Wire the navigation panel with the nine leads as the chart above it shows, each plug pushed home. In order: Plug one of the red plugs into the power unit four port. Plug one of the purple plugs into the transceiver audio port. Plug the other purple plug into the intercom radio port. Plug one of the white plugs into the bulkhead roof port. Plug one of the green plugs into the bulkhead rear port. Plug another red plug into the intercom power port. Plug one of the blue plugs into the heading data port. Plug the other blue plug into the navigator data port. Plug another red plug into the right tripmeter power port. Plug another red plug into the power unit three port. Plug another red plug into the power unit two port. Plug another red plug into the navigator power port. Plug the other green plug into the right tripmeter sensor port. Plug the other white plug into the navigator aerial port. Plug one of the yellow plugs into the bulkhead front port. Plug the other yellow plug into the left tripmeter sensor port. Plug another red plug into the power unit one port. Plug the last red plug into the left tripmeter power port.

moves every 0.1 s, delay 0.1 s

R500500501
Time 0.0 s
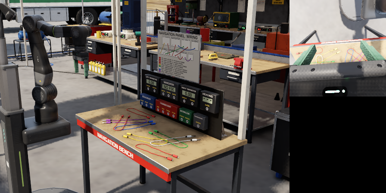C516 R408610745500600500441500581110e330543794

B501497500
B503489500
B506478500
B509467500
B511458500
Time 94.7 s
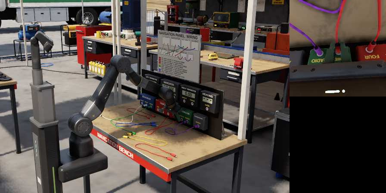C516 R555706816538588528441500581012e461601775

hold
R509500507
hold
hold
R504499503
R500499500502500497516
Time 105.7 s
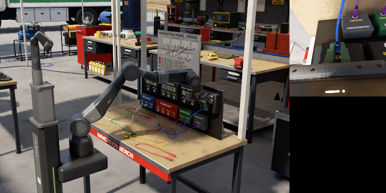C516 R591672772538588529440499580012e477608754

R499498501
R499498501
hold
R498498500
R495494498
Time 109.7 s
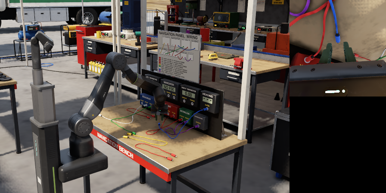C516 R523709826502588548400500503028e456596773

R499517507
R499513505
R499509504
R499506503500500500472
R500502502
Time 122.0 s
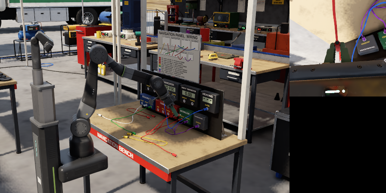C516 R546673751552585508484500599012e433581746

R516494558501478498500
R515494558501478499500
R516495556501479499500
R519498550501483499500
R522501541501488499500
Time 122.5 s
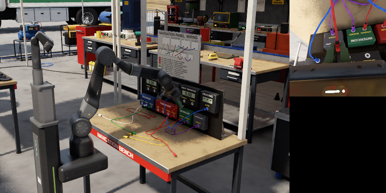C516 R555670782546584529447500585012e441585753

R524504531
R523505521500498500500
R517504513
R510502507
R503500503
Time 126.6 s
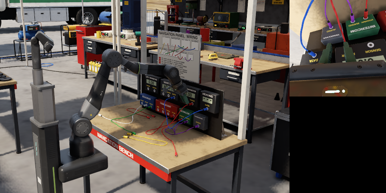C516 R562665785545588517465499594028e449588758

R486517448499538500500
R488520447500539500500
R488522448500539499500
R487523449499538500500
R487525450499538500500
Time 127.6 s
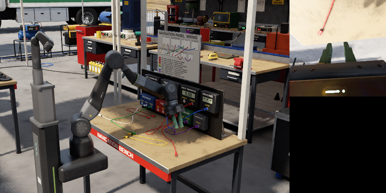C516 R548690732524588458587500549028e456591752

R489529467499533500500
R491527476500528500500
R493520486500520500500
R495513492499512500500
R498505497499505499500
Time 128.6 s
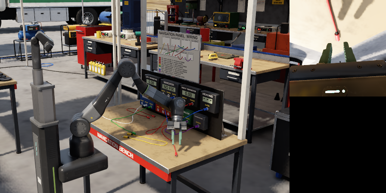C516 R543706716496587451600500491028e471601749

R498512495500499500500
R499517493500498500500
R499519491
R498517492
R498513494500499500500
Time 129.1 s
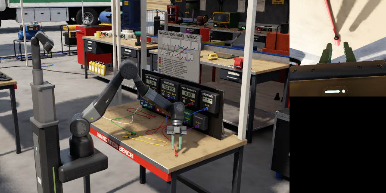C516 R543714713496587451600500493028e475604748

R499509496
R499506497500500499472
R499503498
hold
hold
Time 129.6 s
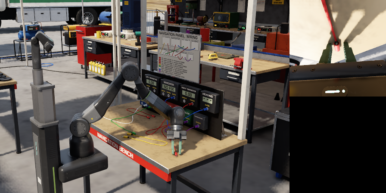C516 R543719710497587451600500494028e477606747

hold
hold
R499498500
R499493502
R499485504500499500500
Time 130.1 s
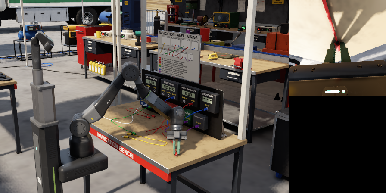C516 R543718710497587451600500494012e477606747

R497474510500497500500
R495465517500494500500
R490460526500487500500
R486460533499481500500
R482462540499477500500
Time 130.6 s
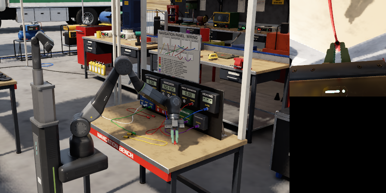C516 R540702720504587451600500508012e467598749

R480466544499474500500
R478475547499473500500
R477485551500474500500
R475493554500474500500
R474498555500473500500
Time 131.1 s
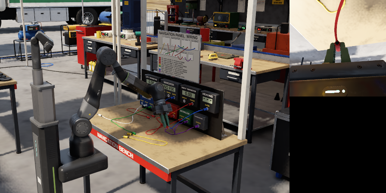C516 R529689745527586457584500554012e443585755

R474500556500473499500
R474500557500473499500
R474500558500473500500
R474501558500473500500
R473502558501473500500
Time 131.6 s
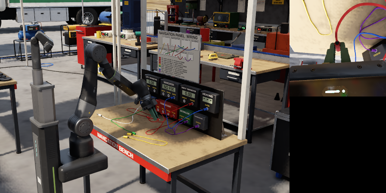C516 R515689775546585475548501588012e427581758

R473503558501473500500
R473503558501473499500
R474504558500473499500
R480506555500473500500
R492507553501473500500
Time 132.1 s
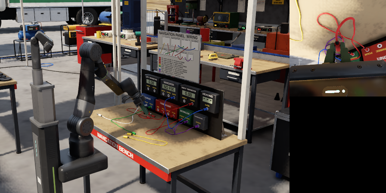C516 R501690806554584499500501600012e420580760

R512507548501473500500
R530508542501473500500
R541510537501475499500
R545510534501477499500
R543512530501483499500
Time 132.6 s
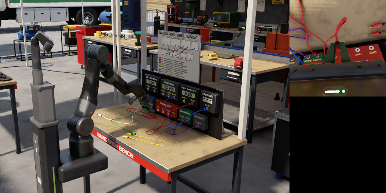C516 R513695830548584525453501588012e429584771

R538515527501489499500
R530517522500494499500
R524517517500498500500
R516513511
R509508506
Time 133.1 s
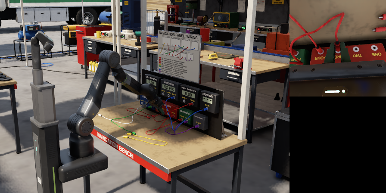C516 R530703842544584533440500580012e444595783

hold
hold
hold
R500500499
hold
hold
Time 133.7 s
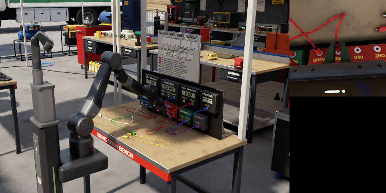C516 R531705843544584533440500580012e446597785

hold
R500499499
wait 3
R502501501499500502500
R505502504498500504500
R506502505497500504500
R506500505
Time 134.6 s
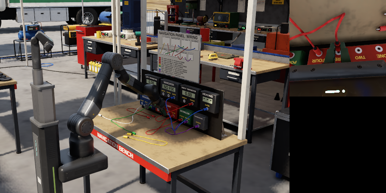C516 R533706845541586531441500580012e448598786

R507499505
R508500505
R510500507500500500500
R511500508
R509500507
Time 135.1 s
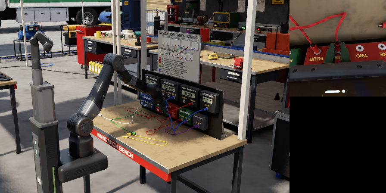C516 R536706847539587529441500581012e450601789

hold
hold
R504500503
R500499500502500498516
hold
R500499500
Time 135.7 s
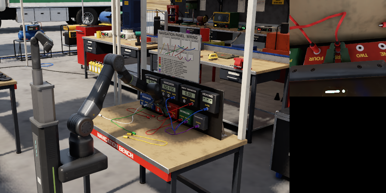C516 R536706847539587529441500581012e450601789

hold
R498498498
R496494497
R492490495
R484483490500504500500
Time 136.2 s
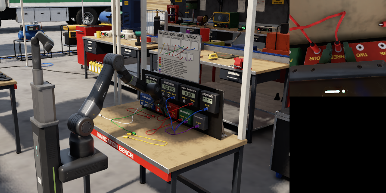C516 R536705847540587530441500581028e450600788

R475478487500509500503
R465477488500517500500
R459482494500524500500
R460490510500528499500
R464499525500530499500
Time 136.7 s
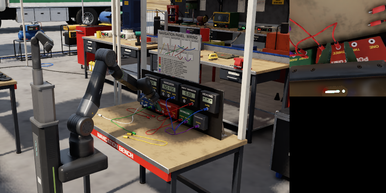C516 R521695842546587520461500592031e437591782

R466505537500532500500
R468508543500532500500
R470510543500530500500
R473511538500529500500
R481515526501526500500
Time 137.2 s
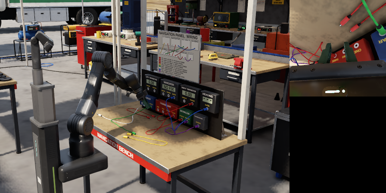C516 R503698861550586491517500599031e430600801

R491518514501522499500
R499516503500515500500
R502512498500509500500
R503506496
R501502498500501500500
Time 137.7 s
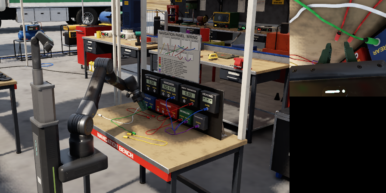C516 R499706868544586474550500586031e431612814

hold
hold
R503505498501503500500
R506511496501507501497
R509518495501510501500
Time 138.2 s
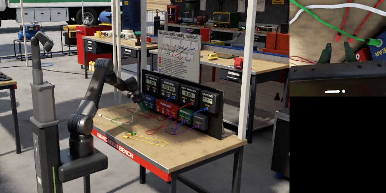C516 R499707868544586473553500585031e432613815

R510520495501511501500
R508517495500508500500
R505513495500504500500
R503509496
R503506496500500500472
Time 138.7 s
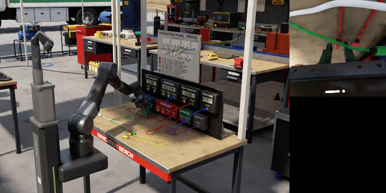C516 R504717866538587468565500576028e437620819

hold
hold
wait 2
R499495500
R498487501
R496473500500498500500
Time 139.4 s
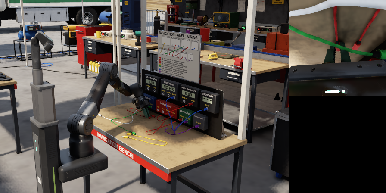C516 R504718866538587467565500576012e438620819

R495460497500496499500
R496449490499492498500
R498442482498487497500
R499437476498483497500
R500435473498482497500
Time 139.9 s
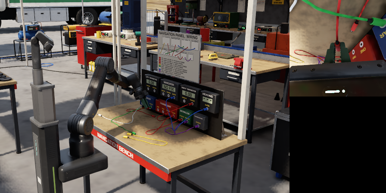C516 R503696862544585471555500584012e432607809

R501435472498481496500
R501435472498481495500
R501434472499481495500
R501434474499481496500
R500433478499481496500
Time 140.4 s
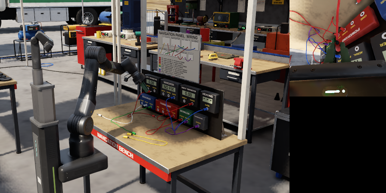C516 R503661848558580487522499598012e422587782

R500432483499481495500
R500430488500481495500
R500430492500481495500
R500429494501481495500
R500429495501481496500
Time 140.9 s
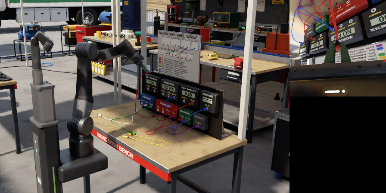C516 R503624840565575509486500599012e413579760

R499429494501481496500
R499430494502481495500
R499432494502481495500
R499436495502483496500
R499452496502487497500
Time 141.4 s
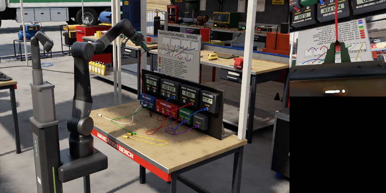C516 R503586837563569534452500588012e410578752

R499470497501492498500
R499485498501496499500
hold
R500499500500500500500
hold
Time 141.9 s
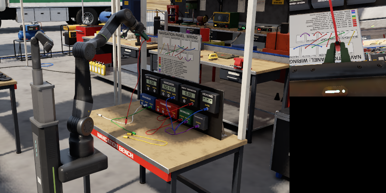C516 R502572836560566545440500580012e411578753

hold
hold
hold
hold
hold
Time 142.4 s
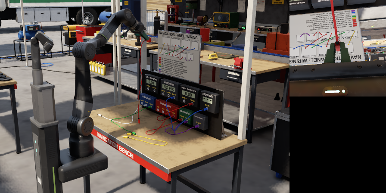C516 R502572836560567544441500580012e412578753

hold
hold
hold
hold
R494499505501500499500
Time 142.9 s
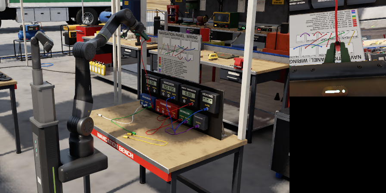C516 R502572836560567544441500580012e412578753

R488499513501500498500
R481498522502500497500
R477498529503500497500
R474497531503499496500
R474498532503499496500
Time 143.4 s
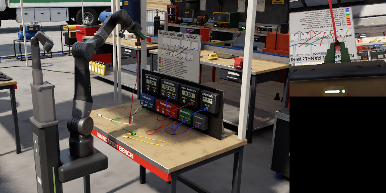C516 R495571845563563546441500581012e410578754

R473497534504500496500
R470497537504500495500
R464496544505500494500
R460496549505500493500
R460497550505499493500
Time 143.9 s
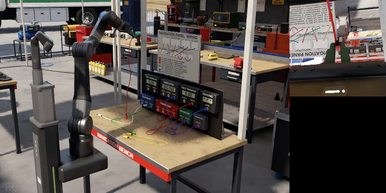C516 R479570865568554550441500581012e408579761

R462497547505499494500
R467496540505499495500
R472498534504500496500
R475501530503500496500
R476505529503500496500
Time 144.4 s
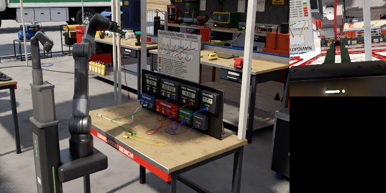C516 R460568890573543554441500580012e404583777

R478509527503499496500
R480513524503499496500
R485514517502500497500
R490512511502500498500
R497506503
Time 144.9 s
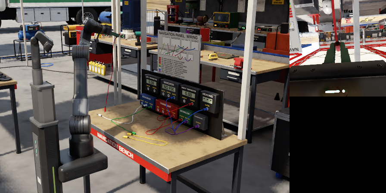C516 R449574904575535556440500580012e400587787

R501502496
R503501491
R504501489
R505502488
R505502487
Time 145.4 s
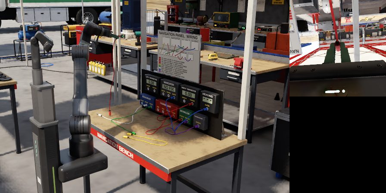C516 R449577903575534556440500580012e401586784

R506507485499500501500
R508514481498500502500
R511525474497500504500
R514535465497500505500
R517543457496500506500
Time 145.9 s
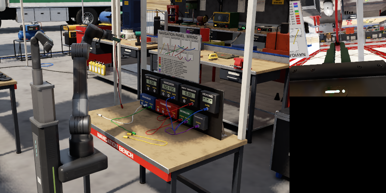C516 R453583894574537556440500580012e402582773

R520547451494501507500
R521550450494501508500
R520554451494500508500
R519556451494500508500
R519556452494500508500
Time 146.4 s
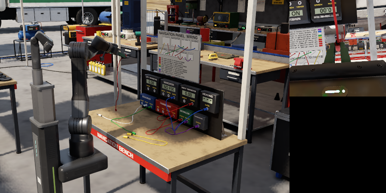C516 R463610869569551552440500580012e404577750

R520556452494500508500
R521556452494501508500
R523556453494501508500
R526555457494500508500
R532554463494500508500
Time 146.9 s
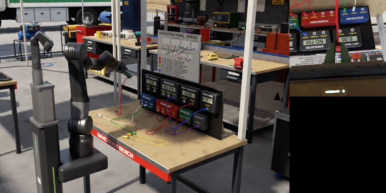C516 R474640844561565545440500580012e402577738

R539553472494501508500
R545552486494501507500
R547552500493500507500
R543552513494500507500
R538551523495500507500
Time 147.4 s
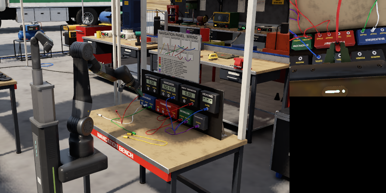C516 R495669832550578538440500580012e411578753

R532549530495500506500
R528547532495500505500
R527541530497500504500
R527533526498500503500
R525524521
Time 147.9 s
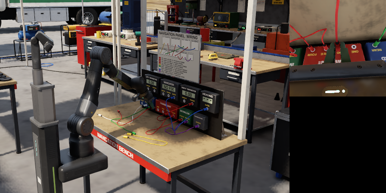C516 R513695847541586530440500580012e433589781

R521518517
R514511511
R507506506
R503502503
hold
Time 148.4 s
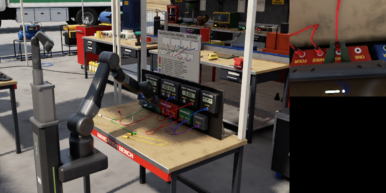C516 R523705855540587530440500580012e443598791

hold
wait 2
R502500501
R504502502
R506502503
R506500504
